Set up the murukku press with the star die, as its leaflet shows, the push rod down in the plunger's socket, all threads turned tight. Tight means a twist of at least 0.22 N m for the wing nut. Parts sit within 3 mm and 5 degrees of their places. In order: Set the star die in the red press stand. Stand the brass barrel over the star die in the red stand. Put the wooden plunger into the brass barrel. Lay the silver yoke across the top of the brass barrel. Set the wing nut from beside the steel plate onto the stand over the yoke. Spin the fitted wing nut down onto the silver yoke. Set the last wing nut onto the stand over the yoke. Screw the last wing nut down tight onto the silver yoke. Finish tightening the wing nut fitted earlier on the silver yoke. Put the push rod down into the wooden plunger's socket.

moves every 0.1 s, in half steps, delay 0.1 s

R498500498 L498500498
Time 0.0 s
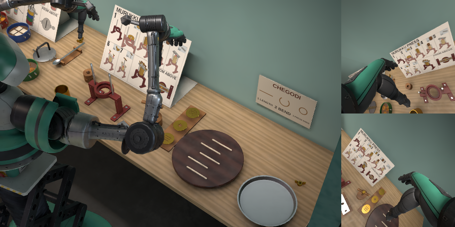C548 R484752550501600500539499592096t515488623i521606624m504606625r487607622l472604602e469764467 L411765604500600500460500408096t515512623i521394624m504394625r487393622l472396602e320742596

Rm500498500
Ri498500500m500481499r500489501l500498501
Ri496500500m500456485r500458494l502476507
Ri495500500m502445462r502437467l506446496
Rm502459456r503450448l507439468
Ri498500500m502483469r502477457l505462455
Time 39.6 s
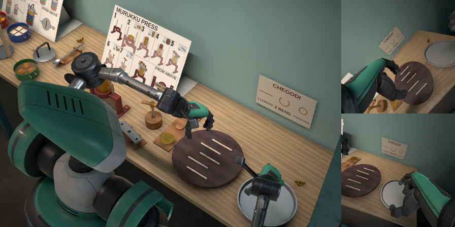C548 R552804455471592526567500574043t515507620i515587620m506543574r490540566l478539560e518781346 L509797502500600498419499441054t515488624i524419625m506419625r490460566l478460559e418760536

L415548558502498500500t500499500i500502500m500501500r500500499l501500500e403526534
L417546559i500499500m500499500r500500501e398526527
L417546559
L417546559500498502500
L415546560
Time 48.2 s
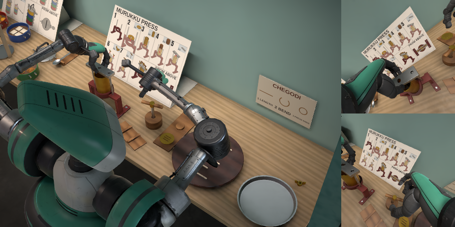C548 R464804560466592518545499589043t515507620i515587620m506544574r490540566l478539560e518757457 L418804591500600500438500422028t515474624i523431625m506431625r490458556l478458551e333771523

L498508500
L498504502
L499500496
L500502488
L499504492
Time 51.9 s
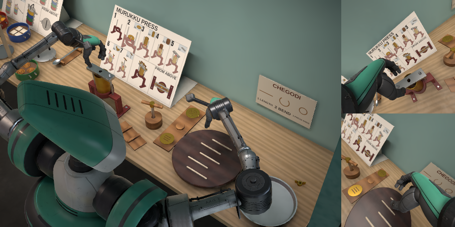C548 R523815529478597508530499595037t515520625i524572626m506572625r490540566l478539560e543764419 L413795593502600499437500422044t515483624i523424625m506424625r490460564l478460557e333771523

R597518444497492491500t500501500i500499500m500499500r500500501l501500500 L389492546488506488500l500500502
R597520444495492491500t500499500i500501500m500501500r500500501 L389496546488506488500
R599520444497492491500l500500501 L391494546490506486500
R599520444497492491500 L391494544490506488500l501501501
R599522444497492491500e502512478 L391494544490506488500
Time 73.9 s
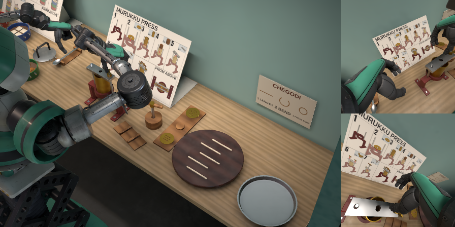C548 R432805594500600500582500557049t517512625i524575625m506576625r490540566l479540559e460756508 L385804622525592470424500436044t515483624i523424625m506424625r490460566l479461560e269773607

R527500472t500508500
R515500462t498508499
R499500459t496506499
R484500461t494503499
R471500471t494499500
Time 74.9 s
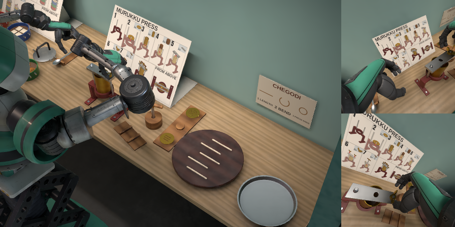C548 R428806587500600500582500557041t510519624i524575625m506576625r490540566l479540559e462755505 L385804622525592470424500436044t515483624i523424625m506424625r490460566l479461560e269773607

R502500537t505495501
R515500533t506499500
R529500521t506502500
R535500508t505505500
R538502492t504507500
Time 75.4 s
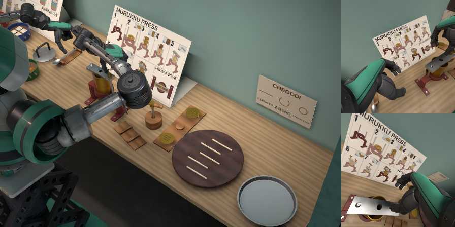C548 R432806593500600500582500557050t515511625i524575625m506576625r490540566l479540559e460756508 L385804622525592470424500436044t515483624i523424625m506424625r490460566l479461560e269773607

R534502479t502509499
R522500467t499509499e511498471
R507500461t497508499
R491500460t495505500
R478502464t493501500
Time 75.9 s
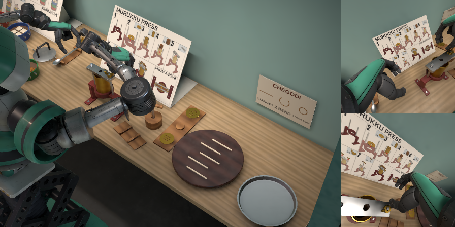C548 R437805587500600500583500556036t520524624i524575625m506576625r490540566l479540559e464756500 L385804622525592470424500436044t515483624i523424625m506424625r490460566l479461560e269774607

R466502474t493497500
R460502487t494494501
R460502507t497492501
R466502523t499492501
R478500531t502493501
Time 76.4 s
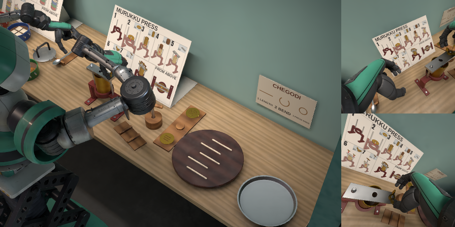C548 R429806586500600500582500557040t509520624i524575625m506576625r490540566l479540559e462756504 L385804622525592470423500436044t515483624i523424625m506424625r490460566l479461560e269773607

R492500535t504495500
R508500534t506497500
R522500528t507500500e494498511
R534500516t507504500
R538500502t505507500
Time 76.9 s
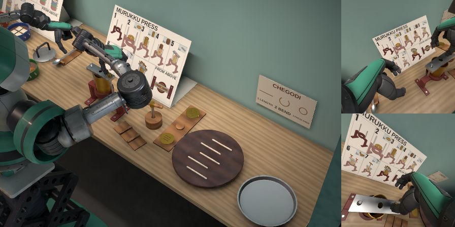C548 R432806594500600500582500557050t515511624i524575625m506576625r490540566l479540559e460755508 L385804622525592470424500436044t515483624i523424625m506424625r490460566l479461560e269773607

R535502484t503508500
R527500472t500509500
R514500464t498508500
R501500460t496506500
R484500461t494503500
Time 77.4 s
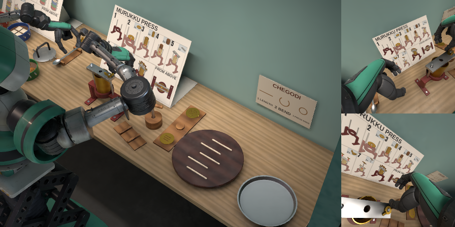C548 R437806588500600500583500556038t521523624i524575625m506576625r490540566l479540559e464757500 L385804622525592470424500436044t515483624i523424625m506424625r490460566l479461560e269773607

R471502469t493499500
R462502485t494496500
R460500499t496494500
R465500514t498492500e486492532
R474500522t501492500
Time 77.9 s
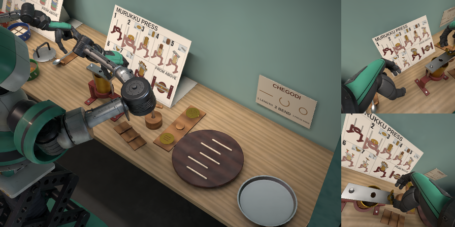C548 R430806585500600500582500557039t510522624i524575625m506576625r490540566l479540559e463756503 L385804622525592470423500436044t515483624i523424625m506424625r490460566l479461560e269773607

R485500526t504494500
R494500523t505496501
R500500514t507498501
Rt507501501
Rt507504500
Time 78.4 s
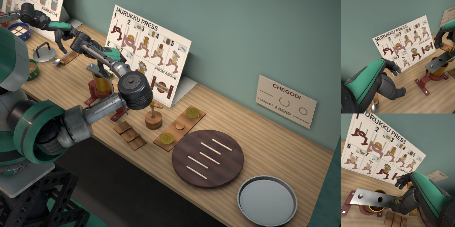C548 R429806589500600500582500557048t512513624i524575625m506576625r490540566l479540559e461755507 L385804622525592470424500436044t515483624i523424625m506424625r490460566l479461560e269773607

Rt506505500
Rt505506500
Rt504506500
Rt503506500
hold
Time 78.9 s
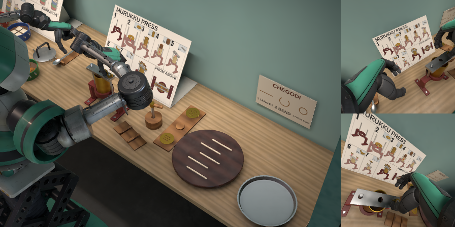C548 R429806590500600500582500557044t516516625i524575625m506576625r490540566l479540559e461755507 L385804622525592470424500436044t515483624i523424625m506424625r490460566l479461560e269773607

R497498495t502505500 L496506510502496502500t500495500i500505500m500505500
R493496485 L493514531504488503500t501490499i500505499m500504499r500500499l500499499
R491484482t501504499 L489526555505478505500t500498500i500502500m500501500r501500500l500499500
R494464489t498501499 L486534573507470507500t500496500i500502500m500502500r500500499
R504446490502498500500t497498500 L484536580509466510500t501486497i500508499m500508498r500500498l500500498
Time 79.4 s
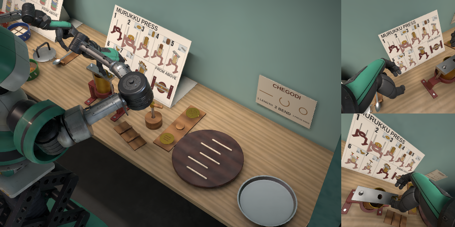C548 R427804587500600500582500557039t518521624i524575625m506576625r490540566l479540559e461755506 L384808630526593475431500428035t515477624i523428625m506427625r490460566l479461559e270774607

R519440483506492503500 L484538584510464512500t500498500i500501500m500501500r499500500l500501500
R538456468509484508500 L484538584510464512500t500504501m500499501r500500501
R557490453512478512500t499499500e537526389 L486538583508464512500
R569516443516474515500 L485538585508464512500
R573524441518472515500 L485538585506464513500
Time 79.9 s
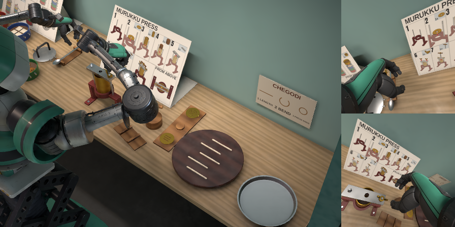C548 R438796579492599508573500568042t515519624i524575625m506576625r490540566l479540559e467757484 L379819655521597490460500409033t515477625i523429625m506429626r490460566l479461559e276777610

R573524443515472517500 L485538587506464513500
R571526443513472518500 L483540586506466513500e557508522
R571526443513472518500 L483540586506466513500e561508521
R572524445513472518500 L485536587504464513500e570508520
R565520452511476516500 L487538587504464513500
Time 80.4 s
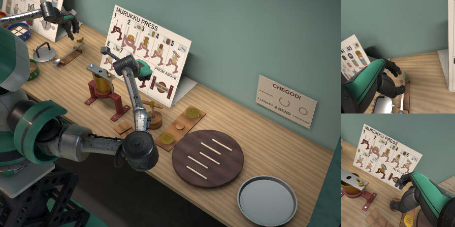C548 R454801567475596516556501583042t515518624i524575625m506576625r490540566l479540559e466767456 L376828676512599498486499401033t515477625i523429625m506429626r490460566l479461559e285778614

R551516462510482512500 L487538587504464513500
R531510475507488507500 L485542585502466514500
R512506488 L486548581500468512500
L490554561500474510500
L493554531
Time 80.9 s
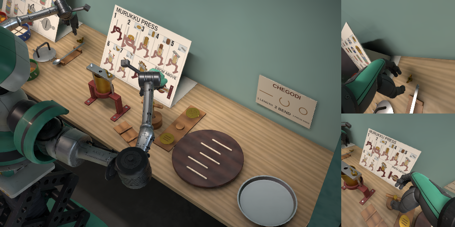C548 R463804561466592518545499589042t515518624i524575625m506576625r490540566l479540559e462771444 L372839698501600499516499401033t515477625i523429625m506429626r490460566l479461559e306782618

L496540510502494502500
L496518499
L498504498
hold
hold
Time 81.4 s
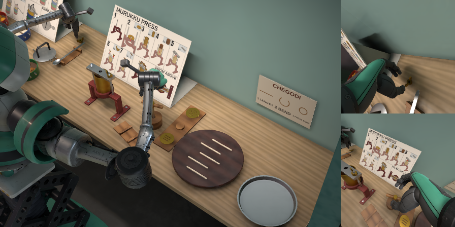C548 R463804561466592518546499589042t515518624i524575625m506576625r490540566l479540559e462771444 L372846701500600500521500402033t515477625i523429625m506429626r490460566l479461559e314785617

L507508495500508498500
L515520493500516498500
L515534493500518500500
L511542494500512500500
L503540494500506500500
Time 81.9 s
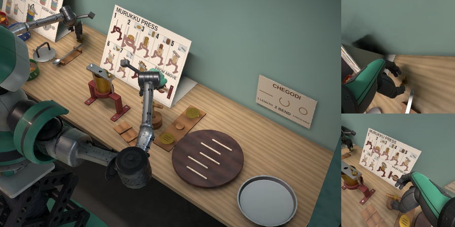C548 R463804561466592518546499589042t515518624i524575625m506576625r490540566l479540559e462771444 L375851701500600500511500401033t515477625i523429625m506429626r490460566l479461559e314787617

L501530496
L497516495
L497506495
hold
Lt499501500
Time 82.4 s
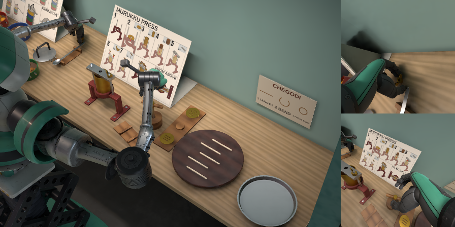C548 R463804561466592518545499589042t515518624i524575625m506576625r490540566l479540559e462771444 L375856700500600500510500400033t515477625i523429625m506429626r490460566l479461559e316790616

Lt499497500i500502500m500503500
Lt500494500i500504500m500505500
Li500504500m500505500
Lt500494500i500504500m500506500
Lt500494500i500504500m500506500
Lt500494499i500504500m500506499
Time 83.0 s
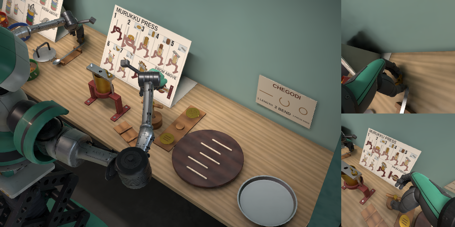C548 R463804561466592518546499589042t515518624i524575625m506576625r490540566l479540559e462771444 L375856700500600499510499400023t515473625i523434625m506436626r490460566l479461559e316790616

Lt500493499i500505500m500506500
Lt500493499i500505500m500505500
Li500505500m500505500
Lt500498500i500501500m500501500
Lt501492498i500502499m500504498r500500499
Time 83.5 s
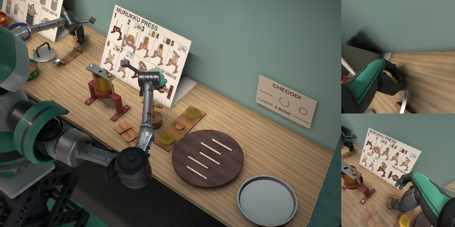C548 R463804561466592518546499589042t515518624i524575625m506576625r490540566l479540559e462771444 L375856700500600500510500400014t515469625i524440626m506442626r490460566l479461559e316790616

Lt501486496i499504498m499506497r500500497l501499498
Lt502482494i499507498m499508496
Li499506498r500500497l501499497
Lt501485495i499506498m500509496r500500497
Lr500500497l500500498
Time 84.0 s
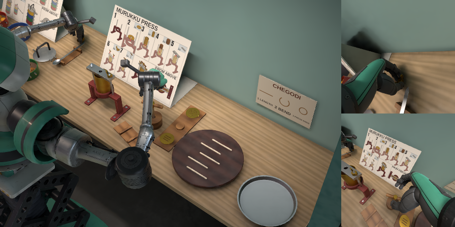C548 R463804561466592518545499589042t515518624i524575625m506576625r490540566l479540559e462771444 L375856700500600500510500400009t516466624i523441625m506443625r490460563l479460557e316790616

Lr500500497l500500498
Lr500500497l500500498
hold
Lt500485495r500499498l500499498
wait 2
L496500497r499499498l500499498
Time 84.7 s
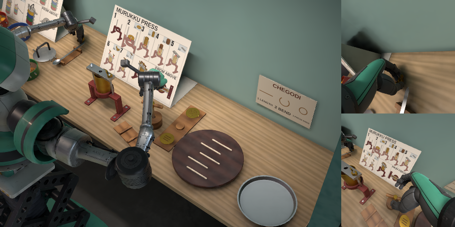C548 R463804561466592518546499589042t515518624i524575625m506576625r490540566l479540559e462771444 L375856700500600500510500400009t516466624i523441625m506443625r490459558l479459552e316790616

L496494497
L496488497
L498482498t499490497i500504499m500506497r500498499
L499478496e510488502
L499474496
L497472495m499507497
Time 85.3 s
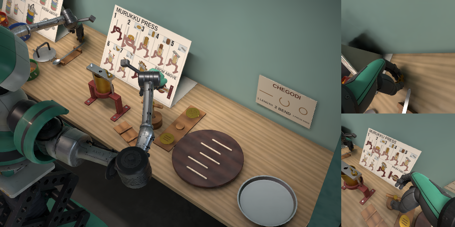C548 R463804561466592518545499589042t515518624i524575625m506576625r490540566l479540559e462771444 L375854700500600500510500400009t515466624i524441625m507442625r490457556l478458551e315788616

L499470496
L496468497
L498470498
L499478496
L499488496
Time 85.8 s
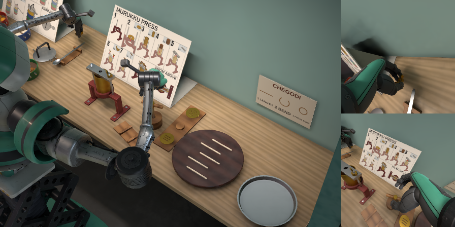C548 R463804561466592518545499589042t515518624i524575625m506576625r490540566l479540559e462771444 L375846701500600500510500400009t515466624i524441625m506442625r490457555l478458551e313785617

hold
hold
hold
L500472490500502500500
L504444478500506500500
L513430449500516500500t501490497
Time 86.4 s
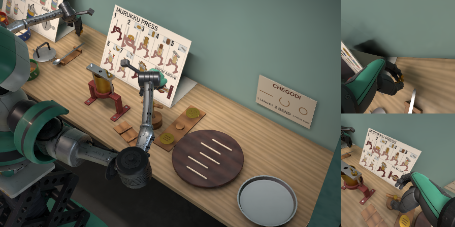C548 R463804561466592518546499589042t515518624i524575625m506576625r490540566l479540559e462771444 L375841699500600500509500400009t515466624i524441625m506442625r490457555l478458551e310783618

L522438419500526500500i499504499e455476502
L529444403500530500500t501489496i499505498m500508496e452478498
L529448400500532500500t501487496m500509496e462484498
L532450398498532500500t501485495i498506498e472486497
L532452398498534500500e480486499
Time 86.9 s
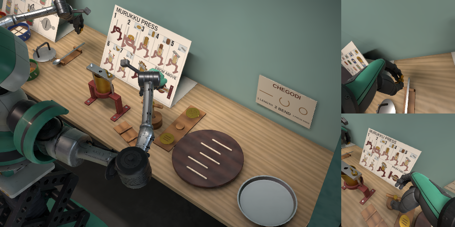C548 R463804561466592518545499589042t515518624i524575625m506576625r490540566l479540559e462771444 L381827681500600501488501401009t515466624i524442625m507443625r490457555l478458551e299778617

L532452398498534500500e488486500
L530450398498532500500i499506498
L530448398498532500500
R498498498 L532450398498534500500
L532450398498534502500
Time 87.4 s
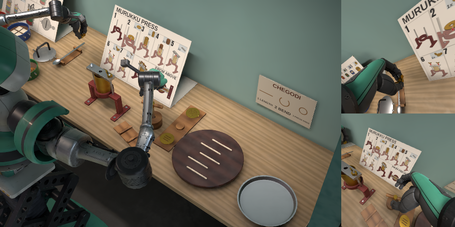C548 R463804561466592518545499589042t515518624i524575625m506576625r490540566l479540559e462771444 L389814656500600501461501408009t515466624i523441625m507443625r490457555l478458551e293774617

L532450398498532502500
L532450398498532500500e522480504
L532450398498534500500
L531448400498534500500
L532450398498532500500t500488496i499505498m499508496
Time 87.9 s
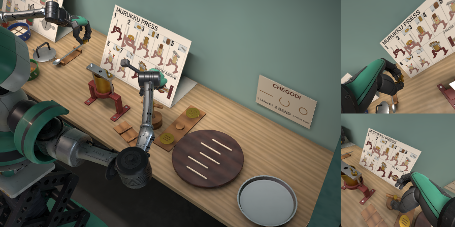C548 R463804561466592518545499589042t515518624i524575625m506576625r490540566l479540559e462771444 L397802630500600501436501424009t515466624i523441625m507443625r490457555l478458551e296770617

L532452398498532500500t500486496m499509496
L529456400498532500500t500488496m499508496
L528486405500530500500t500490497i499504499m500507497e538490502
L524522417500526500500
L515546446498518500500
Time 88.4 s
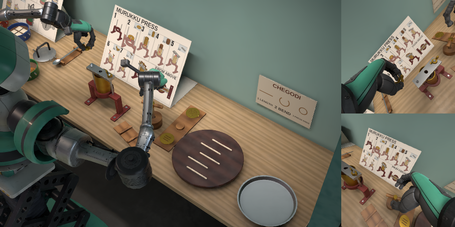C548 R463804561466592518545499589042t515518624i524575625m506576625r490540566l479540559e462771444 L406792603500600501415500447009t515466624i523441625m506443625r490457555l478458551e307766618

L504552476498508500500
L499536496t500489497
Lt500490497
L498502498
Li500503499
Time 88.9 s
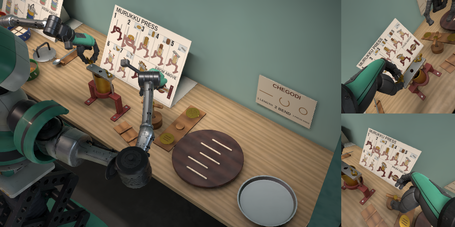C548 R463804561466592518545499589042t515518624i524575625m506576625r490540566l479540559e462771444 L407801598500600500413500452010t515467624i523441625m507443625r490457555l478458551e307770618

hold
L498502502
L497504504
L498506502
L498508500
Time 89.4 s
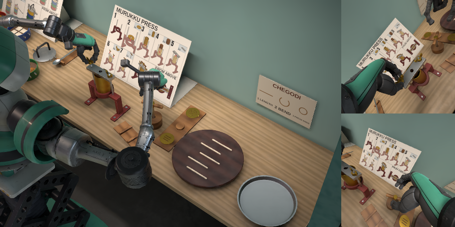C548 R463804561466592518546499589042t515518624i524575625m506576625r490540566l479540559e462771444 L407801598500600500413500452009t515467624i524441625m507443625r490457555l478458551e307770618

L498512498
L498514498
L498512498
Lt500489497i499503499
Lt501487496i499504499m499507497
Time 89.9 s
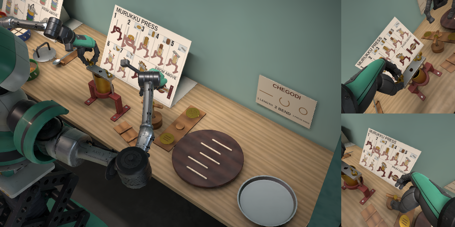C548 R463804561466592518546499589042t515518624i524575625m506576625r490540566l479540559e462771444 L408803598500600500413500451009t515467624i524442625m507443625r490457555l478458551e307771618

Lt501485495m499508496
L498504500i499505498
L498494500
L498486500
L498484498t500487496i499504499m500507497
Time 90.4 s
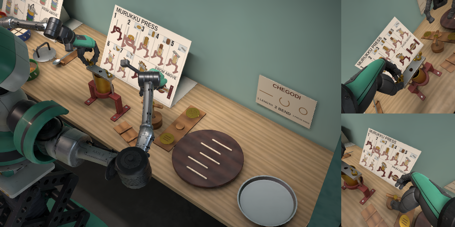C548 R463804561466592518546499589042t515518624i524575625m506576625r490540566l479540559e462771444 L407803598500600500413500451009t515466624i524442625m506443625r490457555l478458551e307771618

Lt500490497i499503499m500506497
hold
hold
L498504502m499507497
L495506503
